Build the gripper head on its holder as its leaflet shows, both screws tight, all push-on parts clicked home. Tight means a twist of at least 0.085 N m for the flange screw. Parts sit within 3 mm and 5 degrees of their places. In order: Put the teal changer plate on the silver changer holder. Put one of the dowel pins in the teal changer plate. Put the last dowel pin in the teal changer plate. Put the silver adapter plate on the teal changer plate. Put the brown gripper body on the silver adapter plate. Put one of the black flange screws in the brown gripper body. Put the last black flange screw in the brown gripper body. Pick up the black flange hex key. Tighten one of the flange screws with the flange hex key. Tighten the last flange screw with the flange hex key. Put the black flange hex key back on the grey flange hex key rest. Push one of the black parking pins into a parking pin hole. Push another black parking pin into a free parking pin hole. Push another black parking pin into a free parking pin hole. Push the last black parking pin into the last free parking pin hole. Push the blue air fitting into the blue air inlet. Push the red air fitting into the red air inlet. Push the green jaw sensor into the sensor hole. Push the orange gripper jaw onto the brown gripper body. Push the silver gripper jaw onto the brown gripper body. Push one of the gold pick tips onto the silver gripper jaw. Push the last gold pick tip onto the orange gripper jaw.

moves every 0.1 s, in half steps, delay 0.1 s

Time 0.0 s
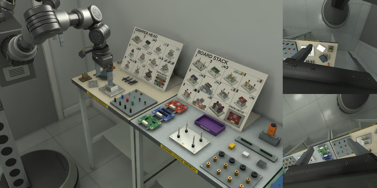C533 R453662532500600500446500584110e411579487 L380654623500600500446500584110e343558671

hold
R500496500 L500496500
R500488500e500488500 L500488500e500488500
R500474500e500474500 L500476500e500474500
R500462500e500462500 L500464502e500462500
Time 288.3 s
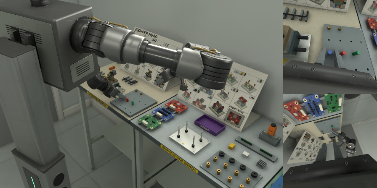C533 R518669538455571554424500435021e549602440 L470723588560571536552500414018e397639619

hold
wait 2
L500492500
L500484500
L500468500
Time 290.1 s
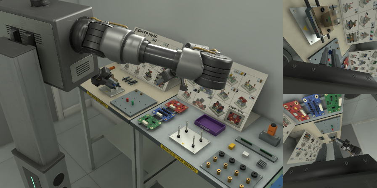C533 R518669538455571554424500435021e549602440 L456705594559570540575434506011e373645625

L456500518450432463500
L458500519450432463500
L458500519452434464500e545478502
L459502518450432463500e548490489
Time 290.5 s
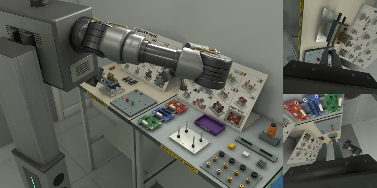C533 R517669538455571554424500435021e549602440 L447705597557570542539431561011e375640628

L462504520453436466500e524500490
L473506515466452475500e501510496
L489506502480472484500e470532491
L495504497486482488500e408580468
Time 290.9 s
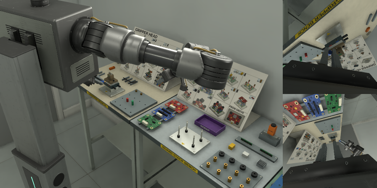C533 R518669538455571554424500435021e549602440 L439706600556571543493452587011e380639627

L489504505490484490500e386590458
L484502513492484490500e417556470
L489502509492484490500e452530482
L492504504490484490500e464518485
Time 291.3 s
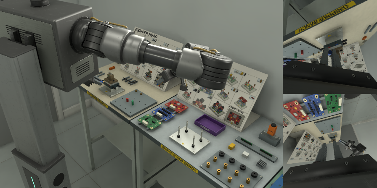C533 R517669537455571554424500435021e549602440 L437706601555571544478461590011e363653620

L495506504490484490500e466518489
L489510505481474485500e449524479
L480520508466454472500e421538460
L479528513464448468500e422528466
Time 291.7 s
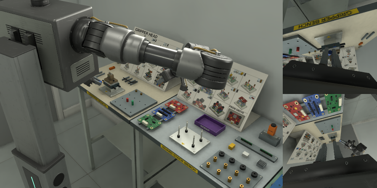C533 R518669538454571554424500435021e549602440 L435708602554571545462472588011e354657617

L489536517472460474500e449508487
L508536517482476483500
L520536521
L522526517
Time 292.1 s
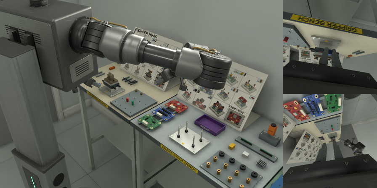C533 R517669537455571554424501435021e549602440 L433714605554570547436497577011e344661612

L514512512
L507500507
hold
hold
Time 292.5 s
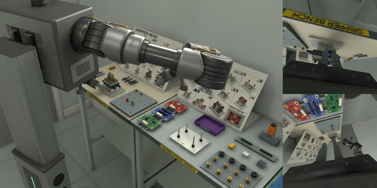C533 R518669538455571554424500435021e549602440 L437718608554570547435500576011e344660614

hold
L502500501499500502500
hold
hold
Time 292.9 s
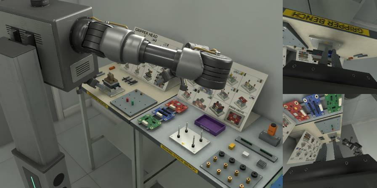C533 R518669538455571554424500435021e549602440 L437718608554570547435500576011e344659614

L498500499
hold
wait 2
L503502502
L504502505
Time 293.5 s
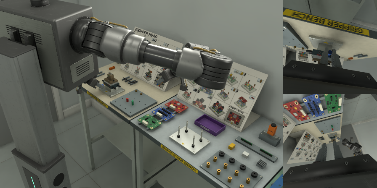C533 R518669538455571554424500435021e549602440 L437718608553571546435500576011e343659614

L507500507
L507500507
L509500508
L509500508
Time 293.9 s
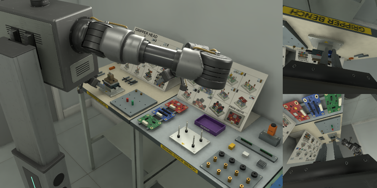C533 R518669538455571554424500435021e549602440 L438718610553571546435500576011e344659614

L509500508
L510500510
L509500508
L509500508
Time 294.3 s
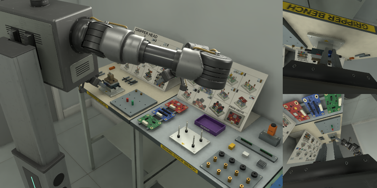C533 R517669537455571554424500435021e549602440 L440718611553571546435500576011e344659614

L512500511e508496506
L514500512
L503502502500500500500
hold
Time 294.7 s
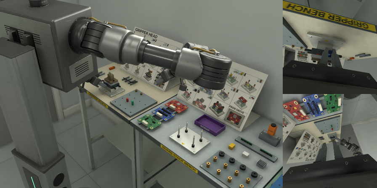C533 R517669537455571554424501435021e549602440 L440718611553571546435499576011e344658615

hold
hold
hold
hold
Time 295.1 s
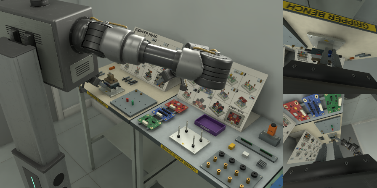C533 R517669537455571554424501435021e549602440 L440718611553571546435499576011e345658615

L502502501
hold
hold
hold
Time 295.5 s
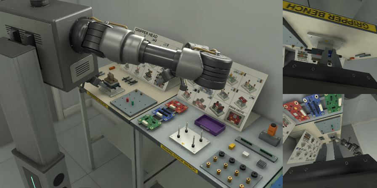C533 R517669537455571554424501435021e549602440 L440718611553571546435499576011e345658615

hold
L500500500
hold
hold
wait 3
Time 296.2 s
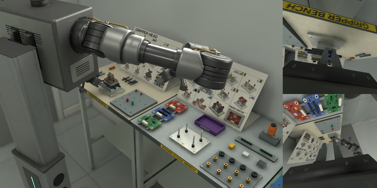C533 R518669538455571554424500435021e549602440 L440718611553571546435499576011e344658615

hold
hold
L500500500500500500514
L502500501500500500513
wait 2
L500502500
hold
